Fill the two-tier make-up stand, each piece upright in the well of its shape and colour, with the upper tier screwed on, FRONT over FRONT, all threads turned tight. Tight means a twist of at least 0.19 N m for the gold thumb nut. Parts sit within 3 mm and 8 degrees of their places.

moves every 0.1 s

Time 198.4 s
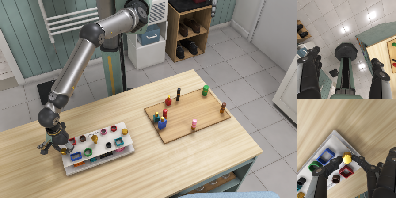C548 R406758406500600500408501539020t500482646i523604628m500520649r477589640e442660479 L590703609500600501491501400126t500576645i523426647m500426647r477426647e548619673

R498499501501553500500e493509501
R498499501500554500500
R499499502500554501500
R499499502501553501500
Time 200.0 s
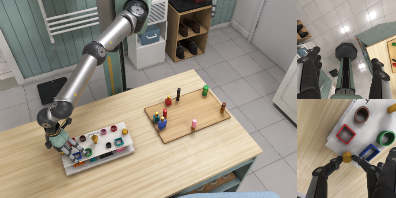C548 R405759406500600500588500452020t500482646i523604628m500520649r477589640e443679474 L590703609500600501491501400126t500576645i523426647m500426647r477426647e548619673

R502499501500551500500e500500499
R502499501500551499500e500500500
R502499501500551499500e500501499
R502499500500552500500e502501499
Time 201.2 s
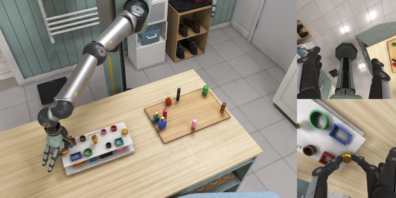C548 R406759406500600500451500413020t500481646i523604628m500519649r477591639e443680474 L590703609500600501491501400126t500576645i523426647m500426647r477426647e548619672

Rt500506498m500497499
Rt500502500i500501500m500499500r500502499
Rt500499500m500501500r500502499
hold
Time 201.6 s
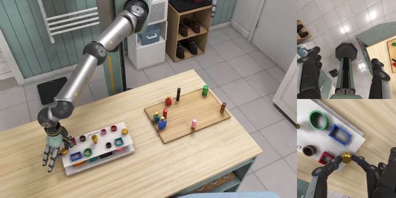C548 R406759406500600500451500413023t500479647i523603628m500520649r477591639e443680474 L590703609500600501491501400126t500576645i523426647m500426647r477426647e548619672

R501499500500496500500i500499501m500502500
R500499501500478500500t500500499i500498502
R499499501499458500500t500498500m500504500
R498499502499448500500t500495499i500500501m500505499r500505497
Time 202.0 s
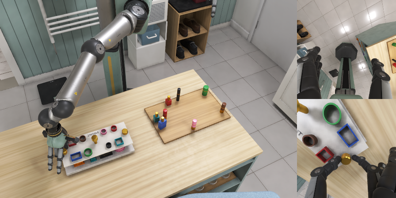C548 R406759405500600500491500400028t500477646i523602630m500522649r477590639e441676475 L590703609500600501491501400126t500576645i523426647m500426647r477426647e548619673

R498498502499447500500t500494498i500501499r500508494
R499499502500447499500t500496498m500501498r500509493
R499499502500448500500t500499499r500507494
R499499501499448500500t500501500i500503498m500499499r500505495
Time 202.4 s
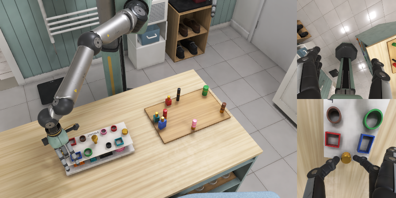C548 R406759406500600500566500425033t500473645i523600632m500524647r477599633e439669478 L590703609500600501491501400126t500576645i523426647m500426647r477426647e548619673

R500499501499448499500
R499499502500447500500i500503497r500503498
R498499502499448500500t500501500i500501499r500502498
R499499502499448500500r500504496
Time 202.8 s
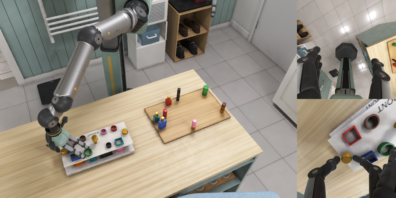C548 R406759406500600500600500497031t500474645i523603629m500524647r477599632e439664479 L590703609500600501491501400126t500576645i523426647m500426647r477426647e548619673

R499498501499448500500r500503497
R499499501500448500500r500503497
R500499501500447499500
R500500501500448499500
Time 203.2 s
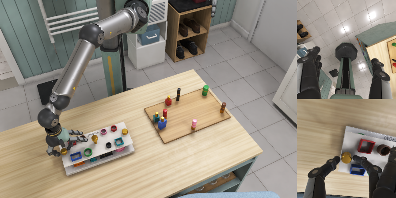C548 R406759406500600500571500570031t500475645i523603629m500524647r477602629e441661479 L590703609500600501491501400126t500576645i523426647m500426647r477426647e548619673

R499499501499449500500
R499499501499448500500
R499498502499448500500
R499499502500447499500
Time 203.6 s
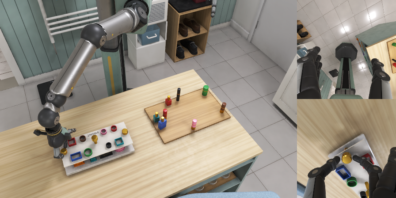C548 R406759406500600500499500600031t500475645i523603629m500524647r477602629e443660478 L590703609500600501491501400126t500576645i523426647m500426647r477426647e548619673

R499499501500447499500e499503501
R499499500499449500500
R499499502499449500500e500501499
R500499502500448500500e499501500
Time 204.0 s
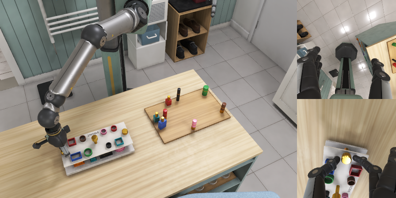C548 R406759406500600500428500569031t500475645i523603629m500524647r477602629e444660478 L590703609500600501491501400126t500576645i523426647m500426647r477426647e548619673

R500499501500447500500
R500499501500447499500e499503500
R499499501500447499500
R499498501499447500500e500501499
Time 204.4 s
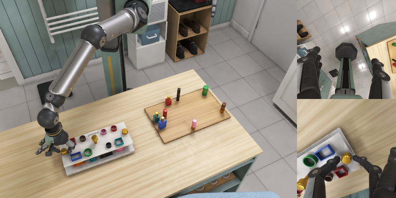C548 R406759406500600500400500494031t500475645i523603629m500524647r477602629e443661478 L590703609500600501491501400126t500576645i523426647m500426647r477426647e548619673

R499499502499452500500
R499499502500470500500
hold
hold
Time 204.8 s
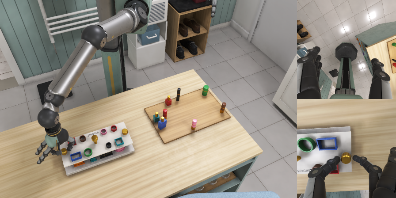C548 R406759406500600500409500459031t500475645i523603629m500524647r477602629e444661477 L590703609500600501491501400126t500576645i523426647m500426647r477426647e548619673

hold
Rt500503502i500501499m500498501
hold
Rt500503501
Rt500506500m500498501
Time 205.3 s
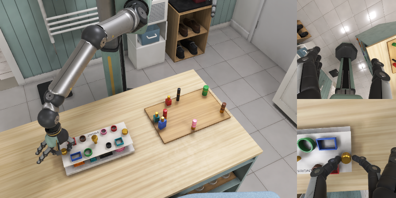C548 R406759406500600500409500460027t500477646i523604628m500522648r477602629e444661477 L590703609500600501491501400126t500576645i523426647m500426647r477426647e548619673

Rt500507499m500497500
Rt500507499m500497500
Rt500508498m500496499
Rt500508498m500496500
Rt500509497
Rt500510497
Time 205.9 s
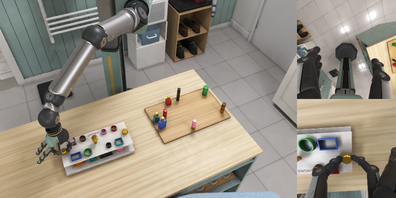C548 R406759406500600500409500459021t500481646i523604628m500520648r477602629e444661477 L590703609500600501491501400126t500576645i523426647m500426647r477426647e548619673

Rt500510496
Rt500510496
R498498501500503500500t500510496
R498498500500522500500
R497499500500542500500
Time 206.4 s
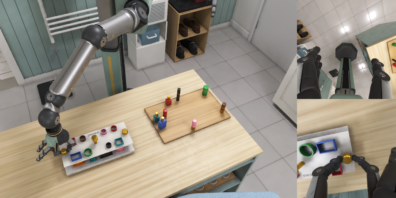C548 R406759406500600500402500481021t500482646i523604628m500520649r477602629e444661478 L590703609500600501491501400126t500576645i523426647m500426647r477426647e548619673

R497498500499551500500
R497498501500554500500
R497498501500553500500
R497498501500554501500
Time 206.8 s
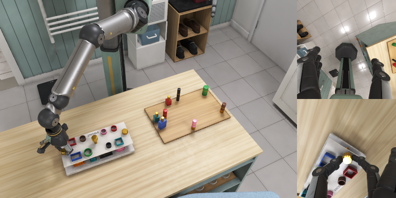C548 R406759406501600500418501557020t500483645i523604628m500521649r477602629e441661479 L590703609500600501491501400126t500576645i523426647m500426647r477426647e548619673

R497498501500553501500e494509500
R497498502500553500500
R498498502500553500500
R498498502501553500500
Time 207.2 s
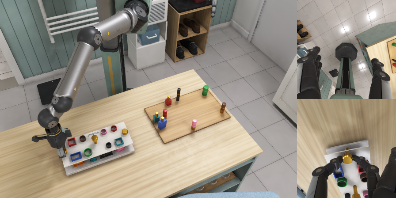C548 R406759405500600499485501599020t500483645i523604628m500521649r477602629e439664479 L590703609500600501491501400126t500576645i523426647m500426647r477426647e548619673

R498498503501553500500
R499498503501553500500
R499498503500552500500
R500498503500552500500
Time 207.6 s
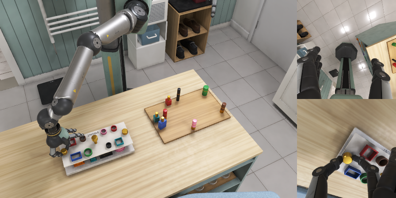C548 R405759405500600499560500580020t500483645i523604628m500521649r477602629e438669478 L590703608500600501491501400126t500576645i523426647m500426647r477426647e548619673

R500498503501552500500
R501498503501554500500
R501498502500553500500
R502499502500552500500
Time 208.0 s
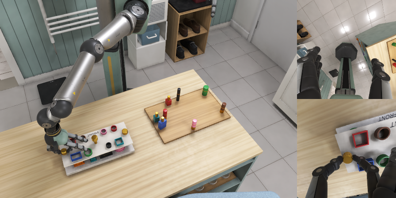C548 R405759406500600499599500511020t500483645i523604628m500521649r477602629e440676476 L590703609500600501491501400126t500576645i523426647m500426647r477426647e548619673

R502498503501552500500e508510495
R502498502501553500500e504503497
R502499502500553500500e502501500
R503499501500552500500e502501499
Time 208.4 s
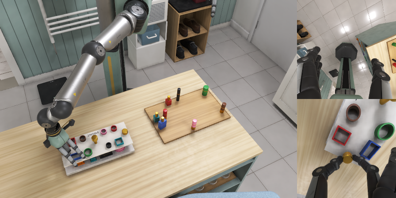C548 R405759406500600500577500436020t500483645i523604628m500521649r477602629e442679475 L590703609500600501491501400126t500576645i523426647m500426647r477426647e548619673

R503498501500553500500e504502499
R503498500500553500500e503501499
R503499500500552499500e502502499
R502499500500552499500e502501500
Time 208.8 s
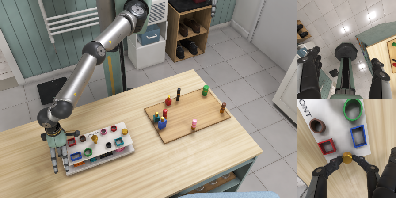C548 R405759406500600500507500400020t500482645i523604628m500520649r477602629e442679475 L590703609500600501491501400126t500576645i523426647m500426647r477426647e548619673

R502499499500552500500e501500499
R502498499500549500500e503500500
R501498499500530500500t500508497m500497499
R501499499500510500500
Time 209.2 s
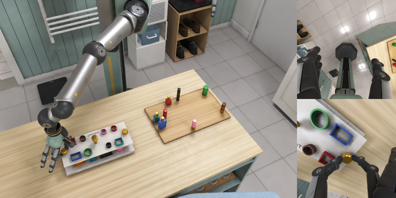C548 R406759406500600500453500412020t500482645i523604628m500520649r477602629e442679474 L590703609500600501491501400126t500576645i523426647m500426647r477426647e548619673

hold
hold
R500498500499499500500t500506498
Rt500502499m500499500
